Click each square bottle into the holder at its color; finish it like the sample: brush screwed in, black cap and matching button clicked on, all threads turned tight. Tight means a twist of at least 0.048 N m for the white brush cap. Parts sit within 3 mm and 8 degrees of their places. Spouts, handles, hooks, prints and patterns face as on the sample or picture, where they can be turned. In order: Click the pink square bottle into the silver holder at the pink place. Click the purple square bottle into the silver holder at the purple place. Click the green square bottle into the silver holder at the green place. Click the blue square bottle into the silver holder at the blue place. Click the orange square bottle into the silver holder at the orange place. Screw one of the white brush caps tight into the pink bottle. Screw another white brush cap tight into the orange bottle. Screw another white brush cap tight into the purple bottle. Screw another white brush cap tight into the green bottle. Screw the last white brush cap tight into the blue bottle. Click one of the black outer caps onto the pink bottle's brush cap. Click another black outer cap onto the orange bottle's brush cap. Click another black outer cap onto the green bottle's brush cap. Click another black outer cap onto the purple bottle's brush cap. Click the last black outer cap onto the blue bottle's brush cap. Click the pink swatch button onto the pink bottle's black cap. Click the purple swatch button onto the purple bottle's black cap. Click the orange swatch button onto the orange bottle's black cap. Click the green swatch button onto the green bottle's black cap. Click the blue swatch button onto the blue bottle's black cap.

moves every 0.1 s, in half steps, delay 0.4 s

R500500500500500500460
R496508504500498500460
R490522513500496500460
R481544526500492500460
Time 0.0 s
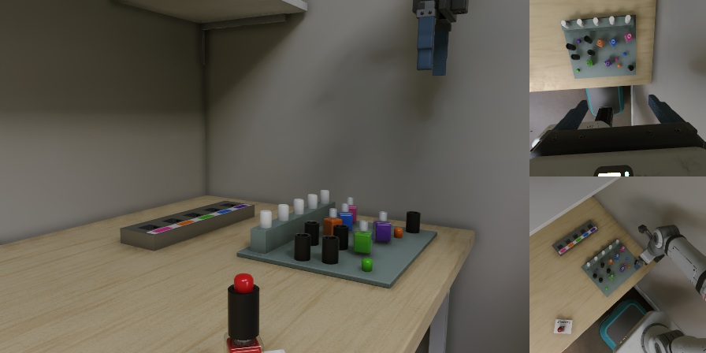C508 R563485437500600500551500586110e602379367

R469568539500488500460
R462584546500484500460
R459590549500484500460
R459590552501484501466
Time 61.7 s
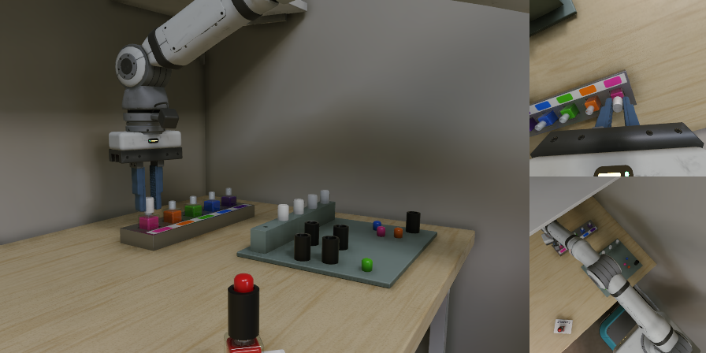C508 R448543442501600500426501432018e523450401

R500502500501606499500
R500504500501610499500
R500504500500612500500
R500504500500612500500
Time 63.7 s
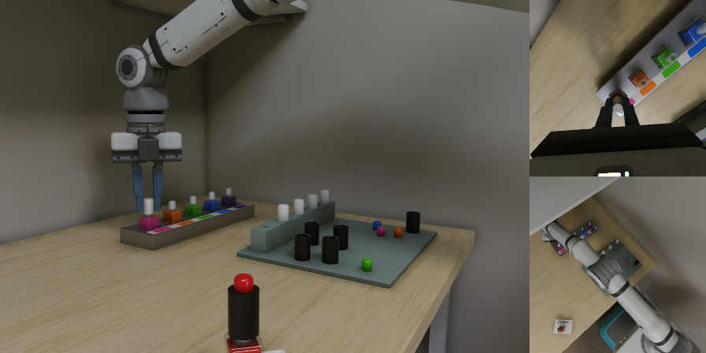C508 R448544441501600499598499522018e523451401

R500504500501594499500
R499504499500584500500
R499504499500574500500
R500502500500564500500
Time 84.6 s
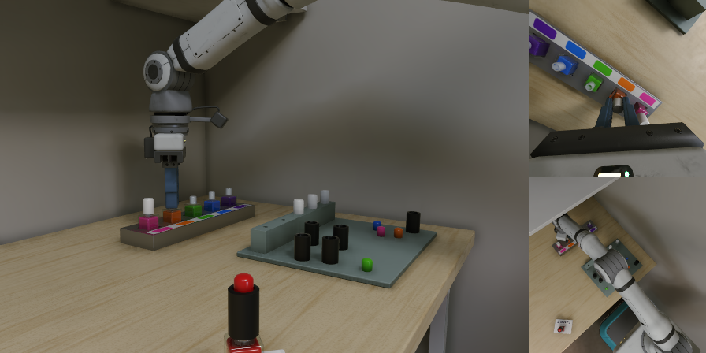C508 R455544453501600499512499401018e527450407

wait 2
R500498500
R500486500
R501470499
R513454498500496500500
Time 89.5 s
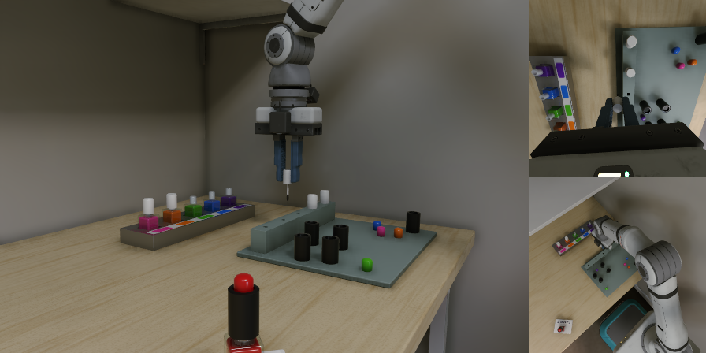C508 R506533457501600500590499457017e556411407

R441496565501460501500
R441494565500460500500
R444496565500462500500
R453496552501470501500
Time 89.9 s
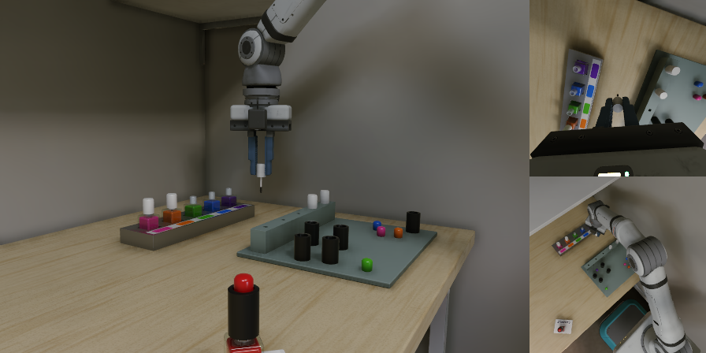C508 R493532471501600499599499485017e550422414

R467496538501474501500
R482496519501458501500
R495500506501436501500
R500498500500414500500
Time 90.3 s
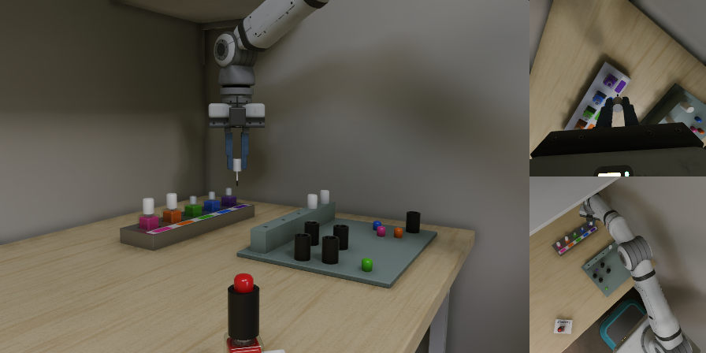C508 R481531485501600499599499514017e543441422

R500496500500398500500
R500500500500390500500
R501500499500388500500
R501498499500388500500
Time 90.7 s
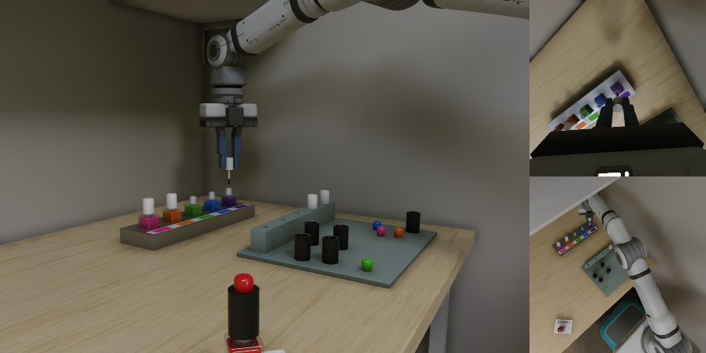C508 R478531489501600500587500549017e541450424

R500500500500388500500
R500500500500388500500
R500500500500388500500
R500498500499388501500
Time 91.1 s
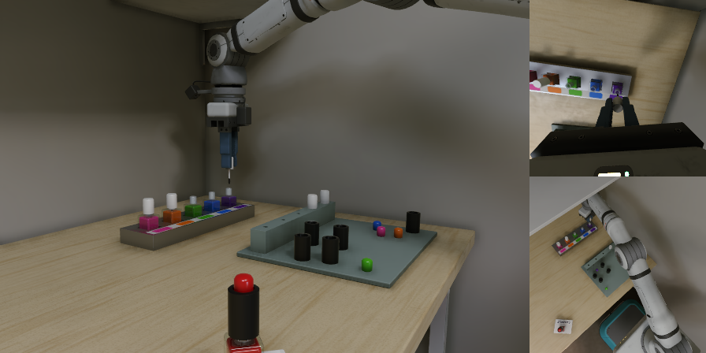C508 R478531489501600500524500597017e541450424

R500500500497390500500
R500500500500390500500
R500500500500390500500
R501498499500402500500
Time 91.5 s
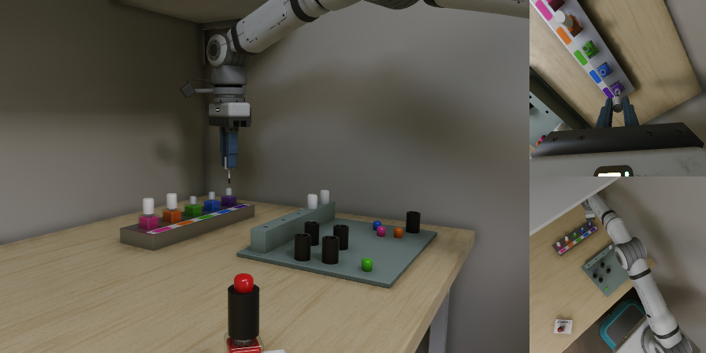C508 R478531489501600500444501583017e541450424

R500498500500422500500
R500498500500456500500
hold
R501500499500498500500
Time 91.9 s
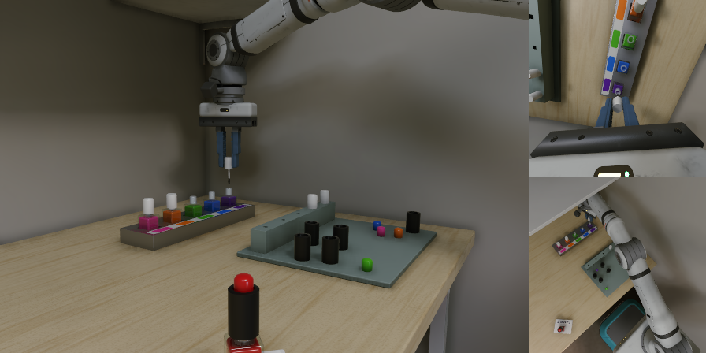C508 R478531489501600499401501517017e541450424

hold
R500498500
hold
R500502500
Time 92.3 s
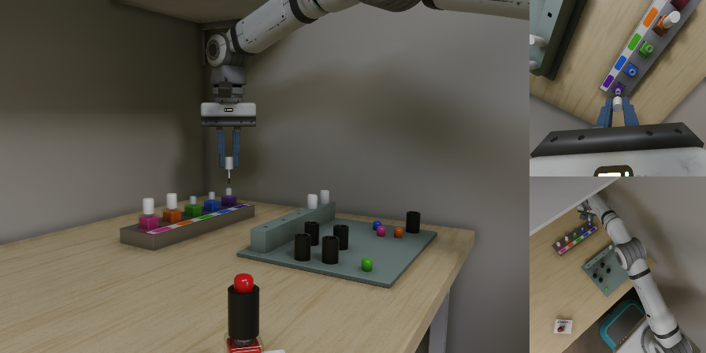C508 R478531489501600499401501490017e541451424

R500510500
R499520501
R499532501
R500542500
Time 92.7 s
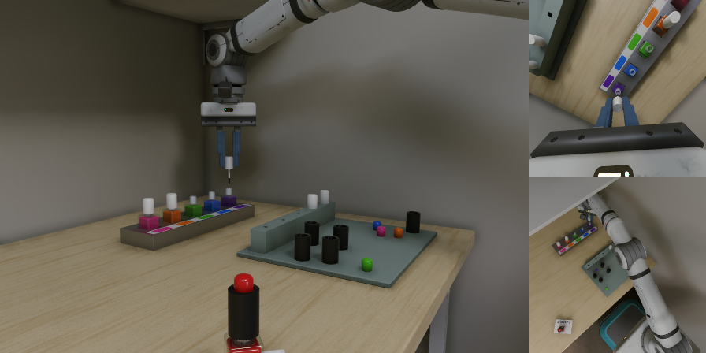C508 R478531489501600499401501489017e541450424

R501536499
R500522500
R500512500
R500508500
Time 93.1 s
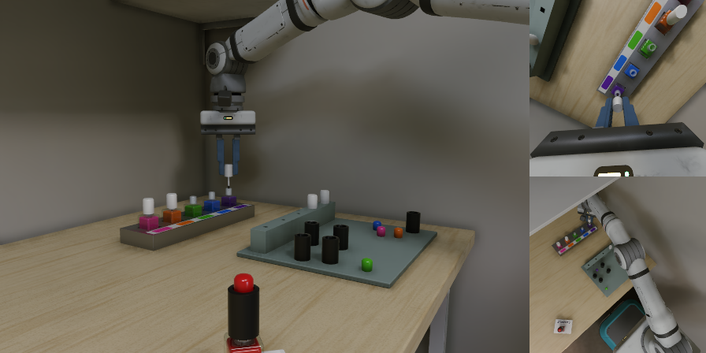C508 R478536489501600499401501489017e540453425

R500504500
R500502500
R500502500
R500504500
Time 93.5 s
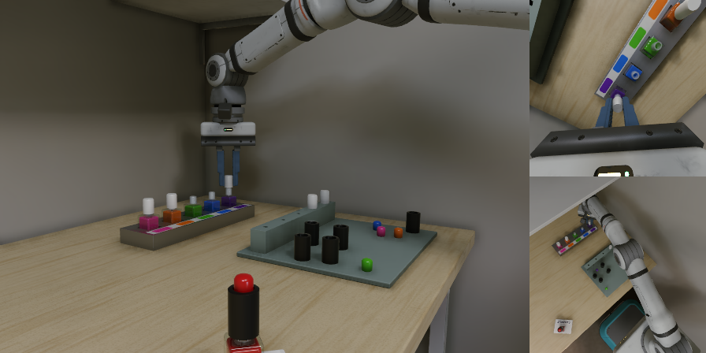C508 R478541489501600499401501490017e540456425

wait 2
R501500499
R501498499
hold
R500500500
hold
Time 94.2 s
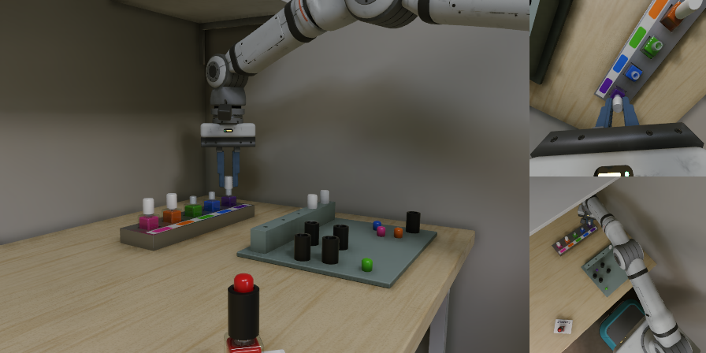C508 R478541489501600499401501489017e540456425

R500502500
R500502500
hold
hold
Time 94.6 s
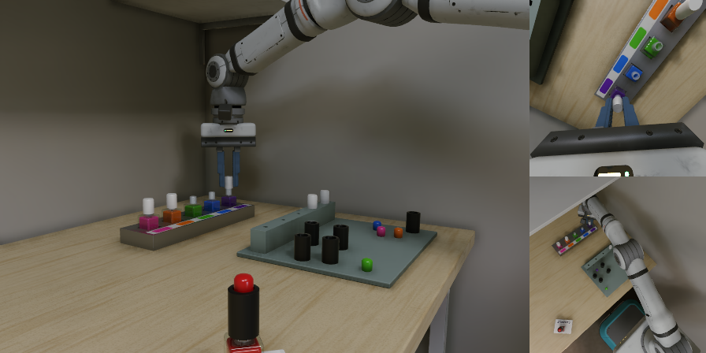C508 R478541489501600499401501490017e540456425

hold
R500508500501500501505
R500516500501506501500
R500512500500538500500
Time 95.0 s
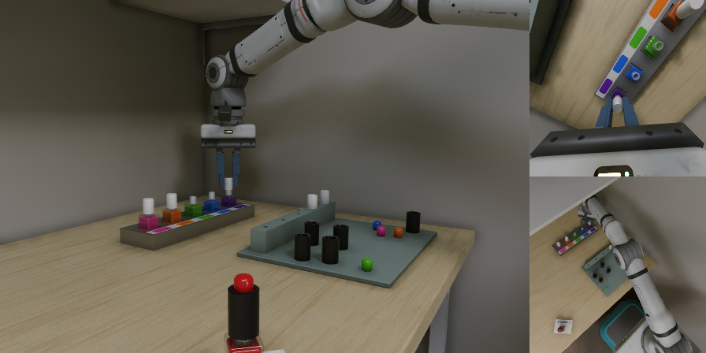C508 R478542489501600499401501490017e540456425

R500508500500576500500
R500506500500600500500
R500506500500608500500
R500506500500612500500
R500506500500614500500
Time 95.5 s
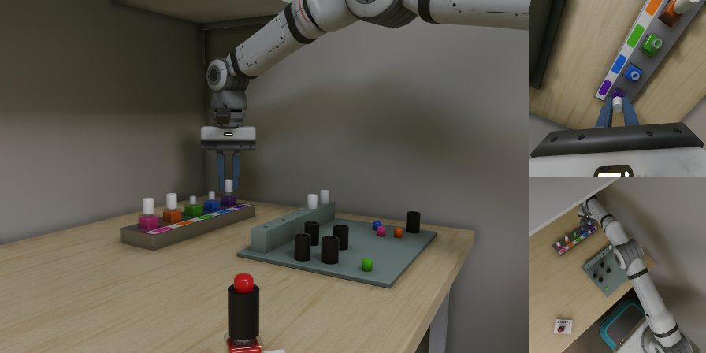C508 R478543489500600500400500501017e540456425

R500506500500614500500
R499506501500612500500
R499506501500612500500
R499506501500614500500
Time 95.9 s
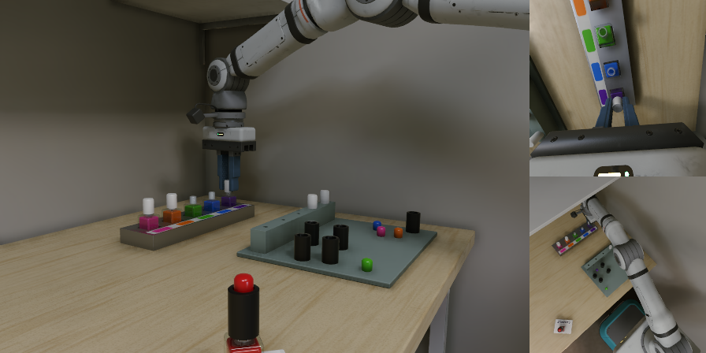C508 R478543489500600500429500570017e540456425

R499506501500614500500
R499506501500612500500
R501506501500612500500
R501506501500614500500
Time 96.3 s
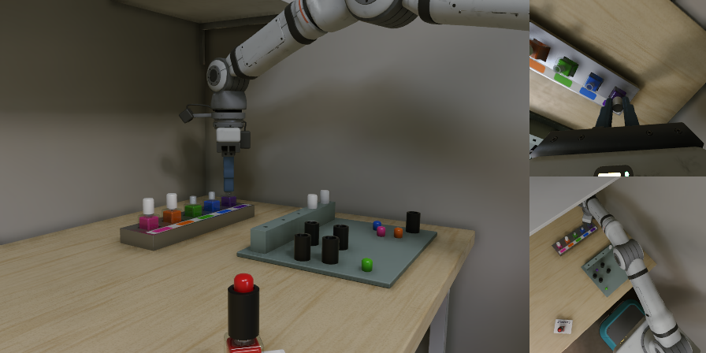C508 R478543488501600500503500600017e540456425

R501506501501614499500
R501506501501614499500
R501506501501614499500
R501506501500614500500
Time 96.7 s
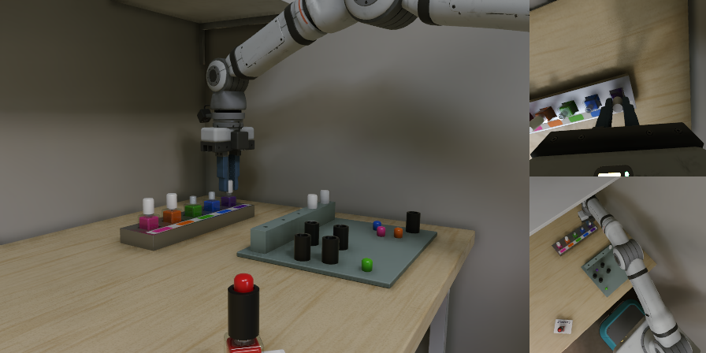C508 R478543488501600499576500565017e540457425

R501506501500612500500
R501506501500612500500
R501506501501614499500
R501506501501614499500
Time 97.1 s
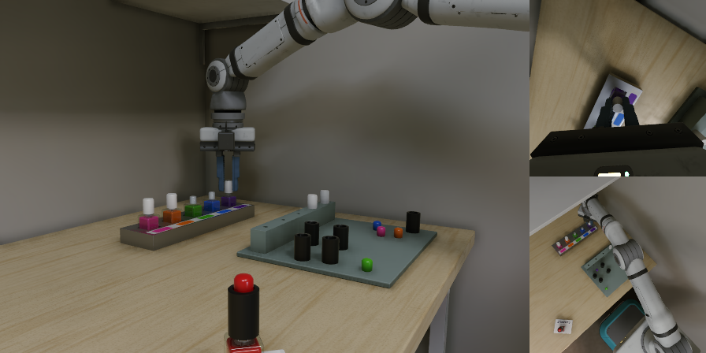C508 R478543488501600500600499498017e540457425

R501506501500612500500
R501506501500612500500
R501506501501608499500
R503506500501594499510
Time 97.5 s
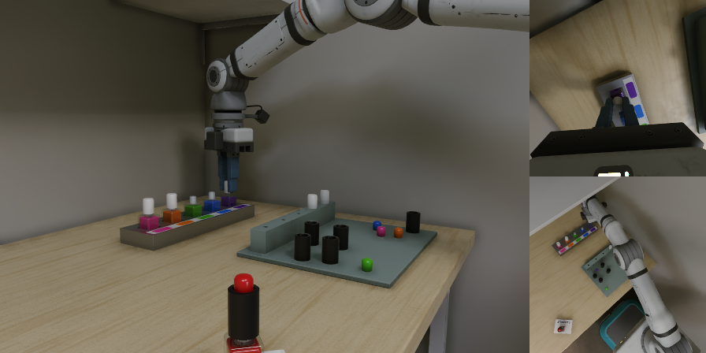C508 R478543488501600499558499418017e540457425

R503506500500558500506
hold
R500500500500504500500
R500496500500494500500
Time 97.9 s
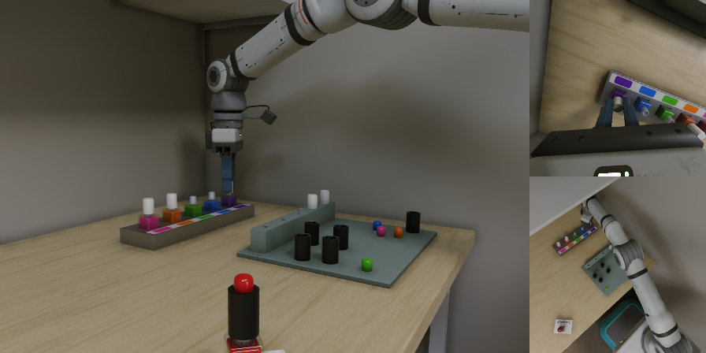C508 R478544489500600499490499401017e540457425

R500496500500466500500
R500498500500434500500
R500498500500408500500
R500498500500394500500
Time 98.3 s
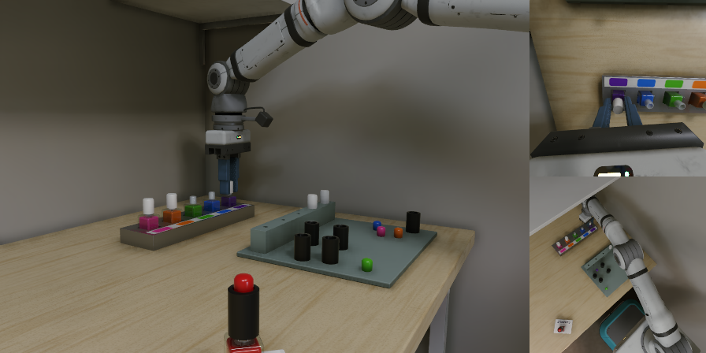C508 R478545489501600499456500410023e540457425

R500498500500390500500
R500496500500388500500
R500498500500388500500
R500500500499388499500
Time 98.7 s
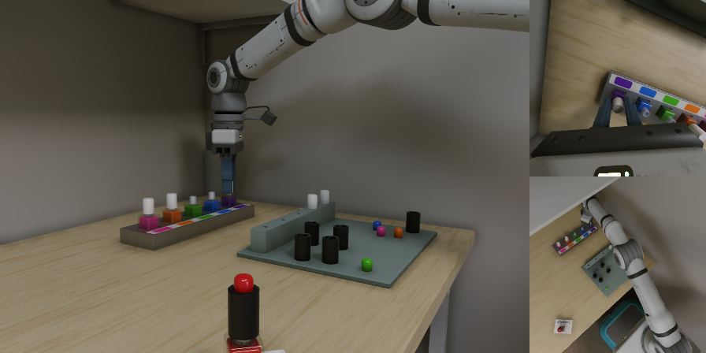C508 R478544489501600499498499400023e540457425

R500500500499388499500
R501500499499388501500
R501498499499388501500
R500498500500388500500
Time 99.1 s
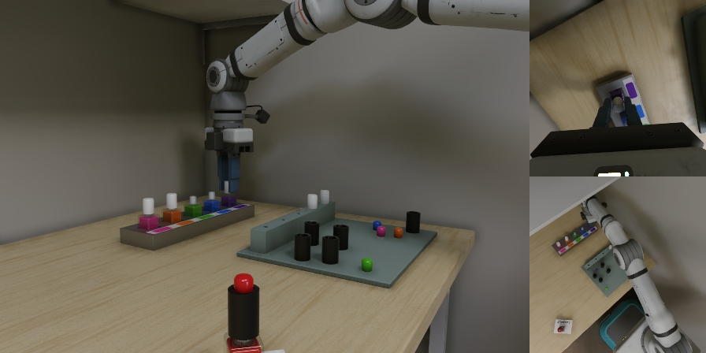C508 R478544489501600500565499424023e540457425

R500500500500388500500
R500500500500388500500
R501498501500388500500
R500500500500388500500
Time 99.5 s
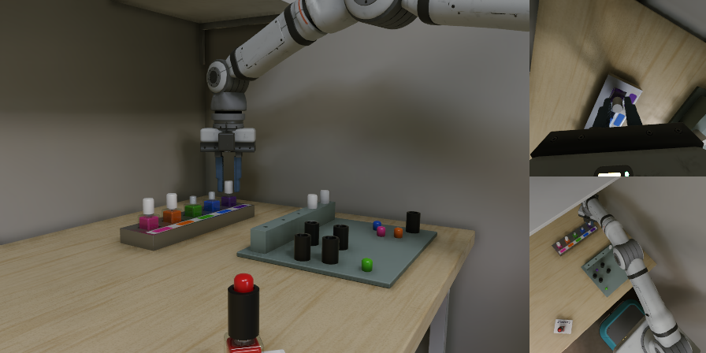C508 R478544489501600499600499507023e540457425

R500500500500390500500
R500500500500390500500
R501498499500388500500
R501500499500388500500
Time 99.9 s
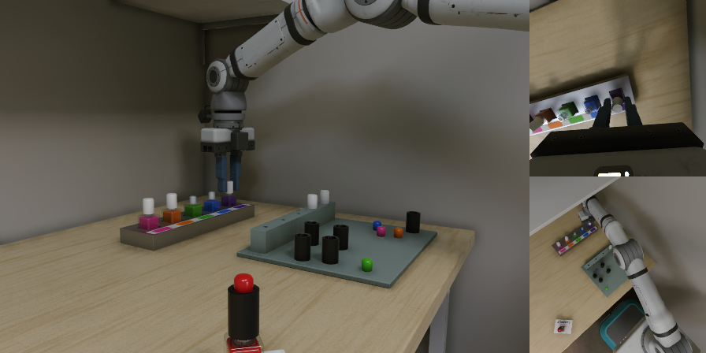C508 R478544489501600500562500578023e540457425

R500500500500388500500
R500500500499388499500
R500500500499388499500
R500500500500388500500
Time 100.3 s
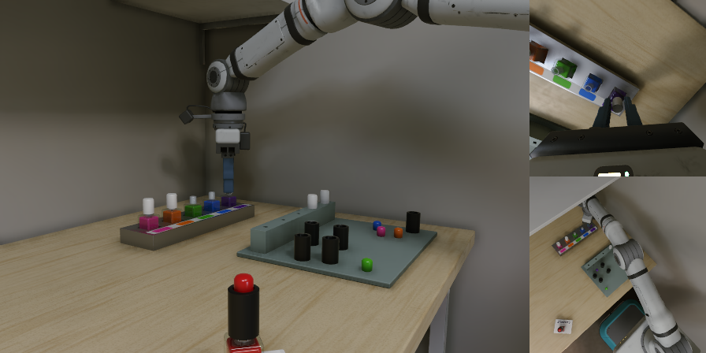C508 R478544489501600500485500599023e540456425

R500498500499388501500
R500498500499390501500
R500500500500400500500
R501500499500416500500
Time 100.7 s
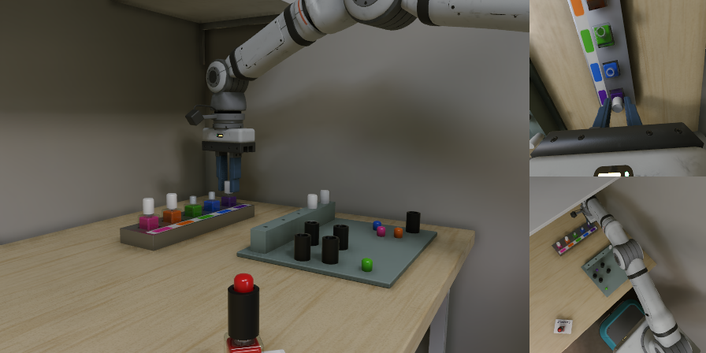C508 R478544489501600499417501555023e540457425

R501498499500450500500
hold
hold
R500500500500500500496
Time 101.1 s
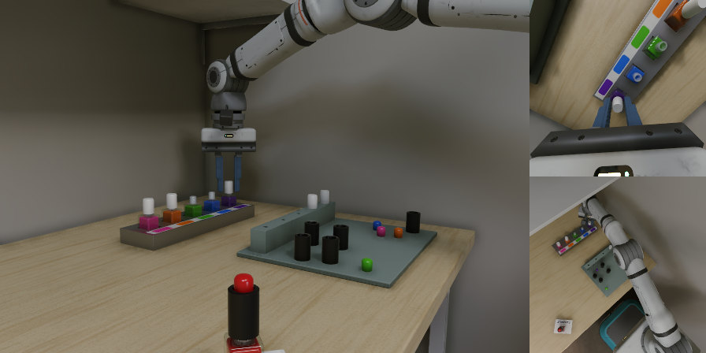C508 R478544489501600499402501479023e540457425

hold
hold
R500498500500500500496
hold
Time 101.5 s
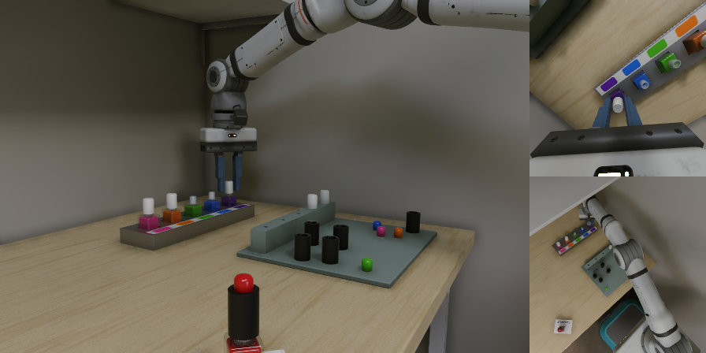C508 R478544489501600499409501458023e540457425

R500500500500500500496
hold
R500500500500500500496
hold
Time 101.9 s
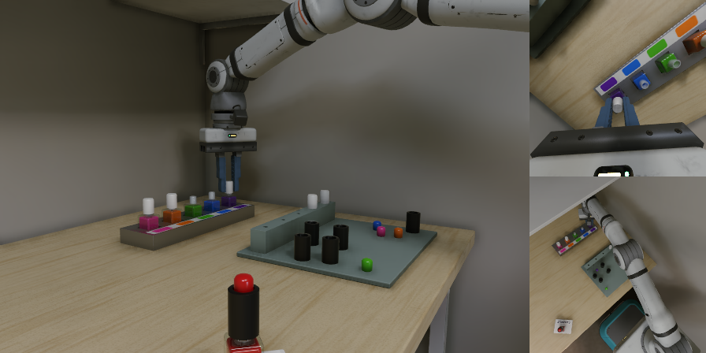C508 R478544489501600499409501458018e540457425

hold
R500500500500536500500
R500502500501574501500
R500502500501598501500
R500502500500606500500
R500504500500610500500
R500504500500612500500
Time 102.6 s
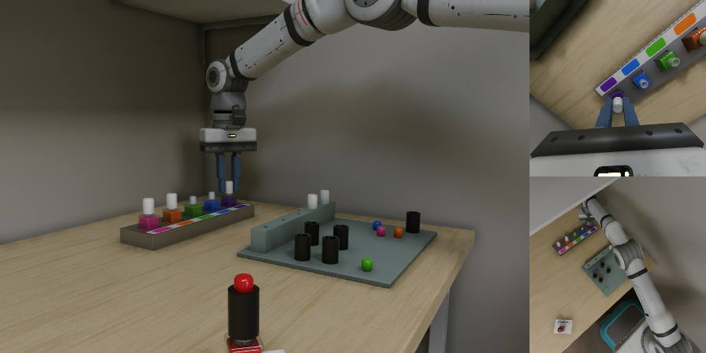C508 R478544489501600499408501460018e540457425

R500504500500612500500
R500504500501612499500
R500504500501612499500
R500504500500612500500
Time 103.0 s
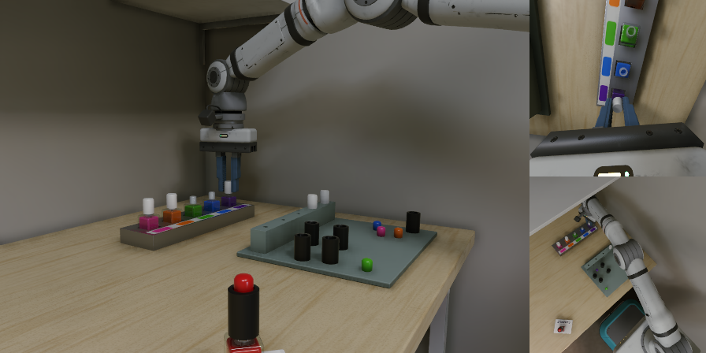C508 R478544489501600499405501532018e540457425

R500504500500612500500
R500504500500612500500
R500504500501612499500
R500504500501612499500
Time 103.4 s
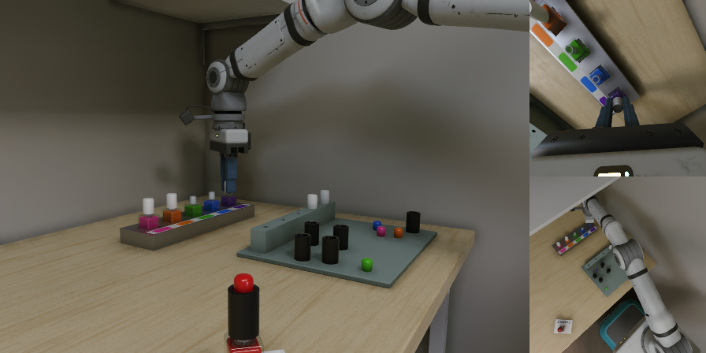C508 R478544488501600500469500595018e540457425

R500504500500612500500
R500504500500612500500
R500504500500612500500
R500504500501610499500
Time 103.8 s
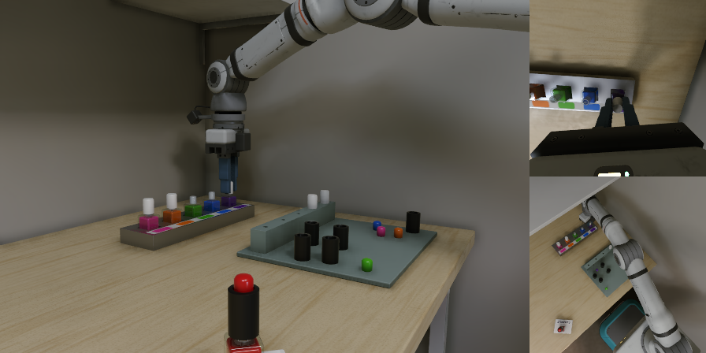C508 R478544489501600500550500587018e540457425

R500504500501610499500
R500504500500612500500
R500504500500612500500
R500504500500610500500
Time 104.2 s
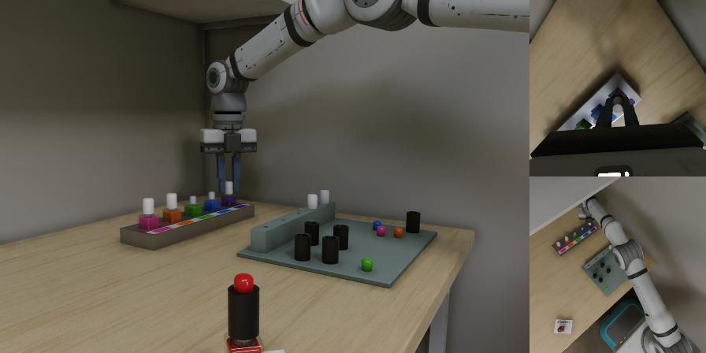C508 R478544489501600499598499522018e540457425

R500504500501602499500
R500504500501594499500
R500504500500584500500
R500502500500574500500
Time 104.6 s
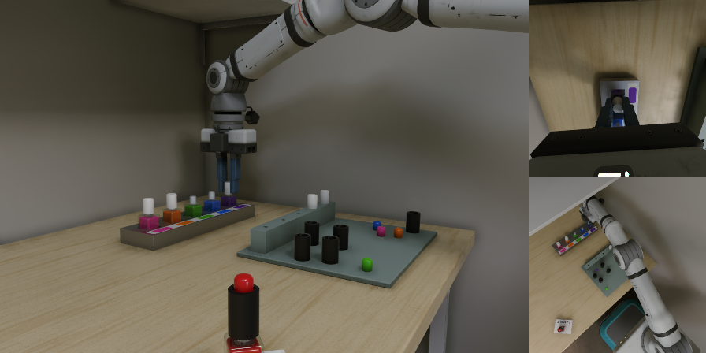C508 R478544489501600499588499452018e540458425

R500502500500564500500
R500502500500552500500
R500502500500530500500
hold
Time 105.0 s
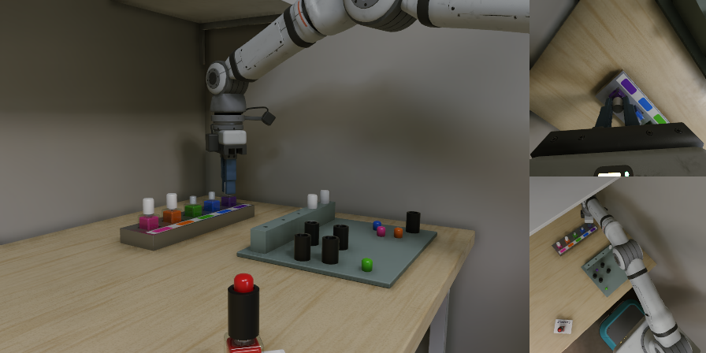C508 R478544489501600499533499406018e540458425

hold
hold
hold
hold
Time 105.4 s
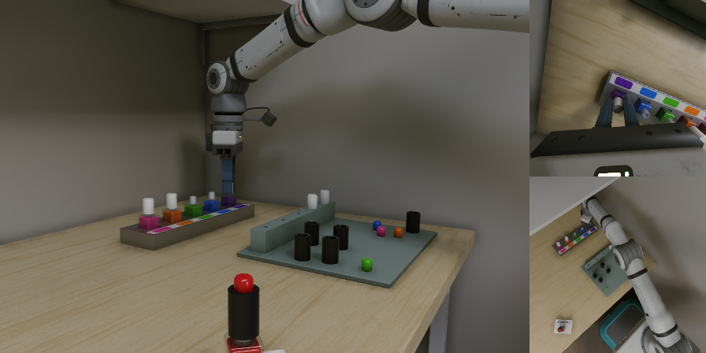C508 R478545489501600499490499400018e540457425

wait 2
R500502500500544500500
R500502500500580500500
R500502500500562500500
R500502500500524500500
hold
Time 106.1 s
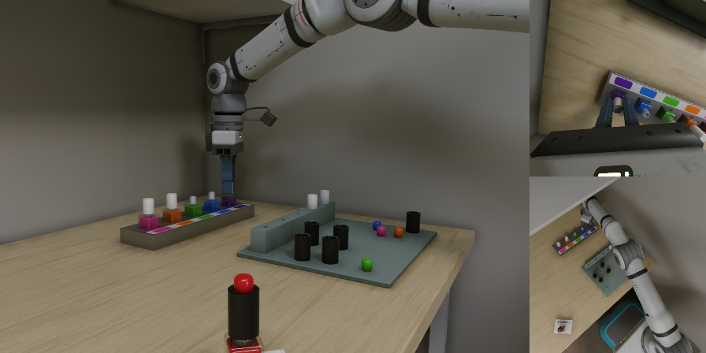C508 R478545488501600499489499401018e540458425

hold
R500502500500500500510
R500502500500500500508
hold
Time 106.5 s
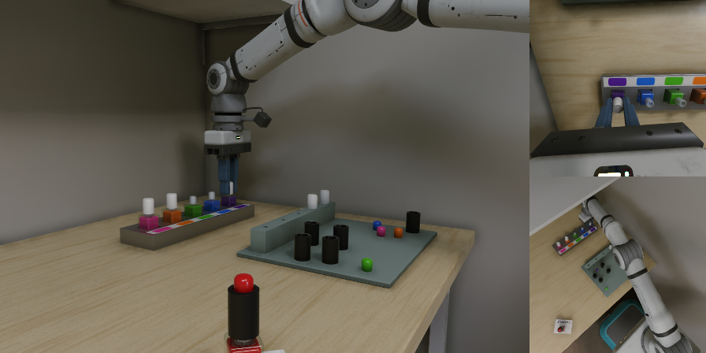C508 R478545489501600499452500412018e540458425

hold
R500490500
R501474499
R504464498
R508460494500496500500
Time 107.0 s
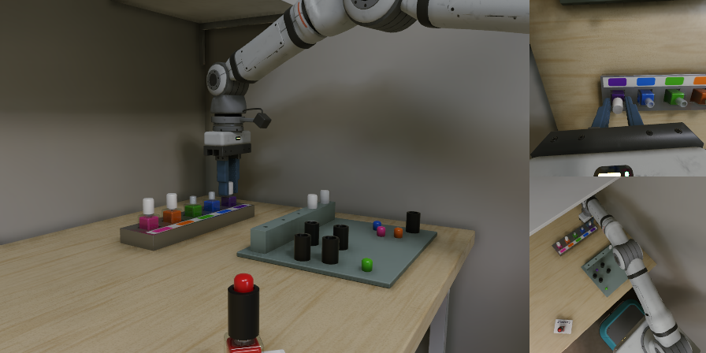C508 R478545489501600499452500412026e540458425

R525470485500488500500
R546482472500476500500
R563494460500468500500
R569502456500464500500
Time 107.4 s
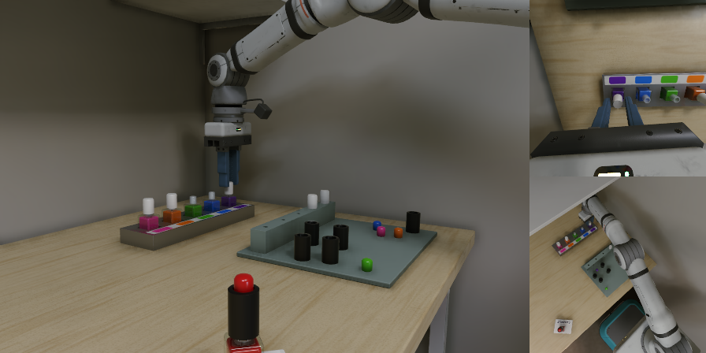C508 R478540488501600499452500412026e540455425

R569504456500462500500
R569504456500462500500
R569502456499464499500
R569504456499464499500
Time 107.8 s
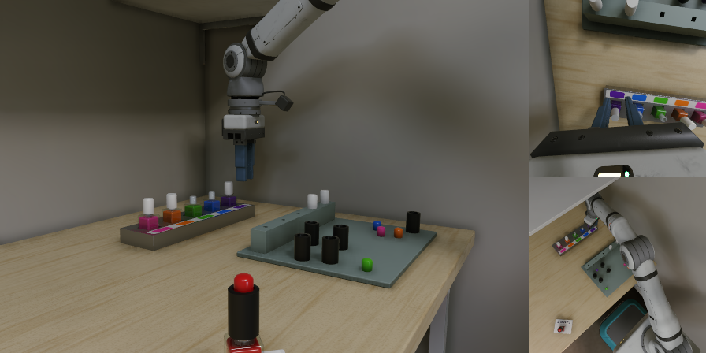C508 R489537482500600500469500405026e545438422

R569504456500464500500
R569504456500464500500
R561502461499468499500
R546502472499476499500
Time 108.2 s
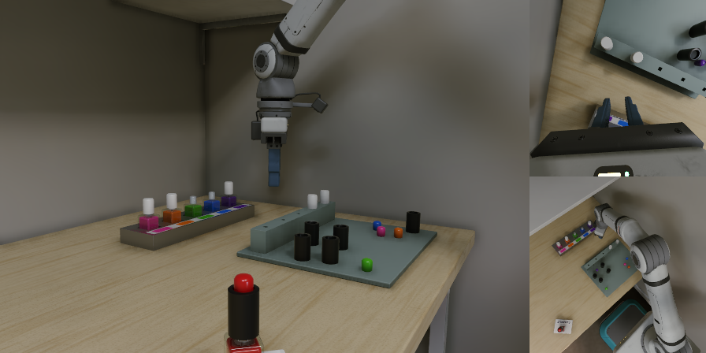C508 R502537473500600500493500400026e552423417

R526502484500484500500
R513500493
hold
R500500500
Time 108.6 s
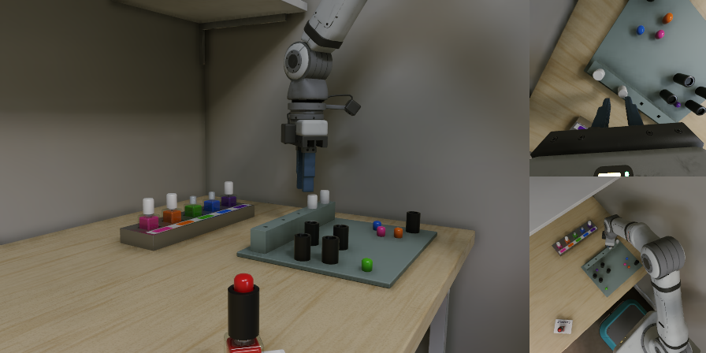C508 R516538464500600500520500402026e559414414

hold
R499508499
R499520501
R497528503499500499500
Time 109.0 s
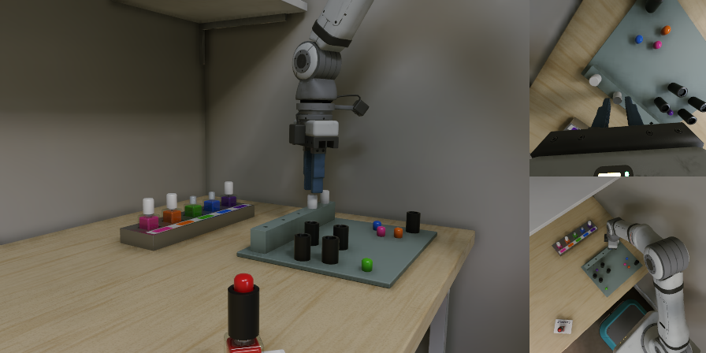C508 R520538462500600500527500404026e561412413

R499532501
R500526500
hold
hold
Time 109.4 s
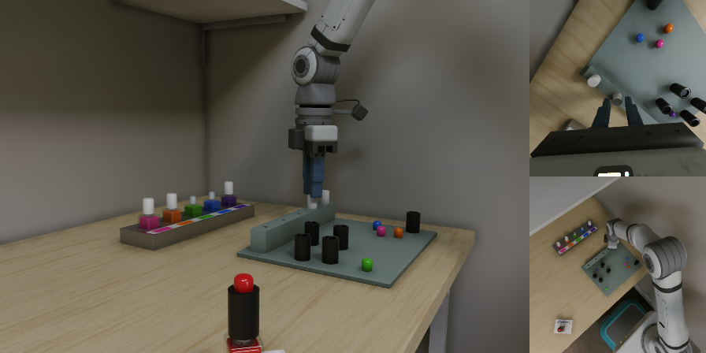C508 R519541462500600499527499404026e560413413

R500498500500500500474
hold
hold
hold
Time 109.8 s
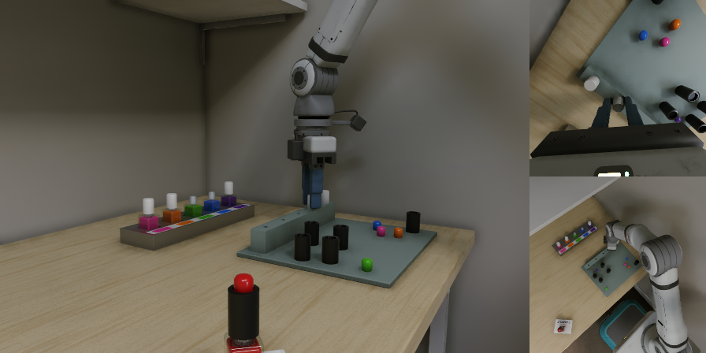C508 R519545462501600499527499404026e558416415

hold
hold
hold
hold
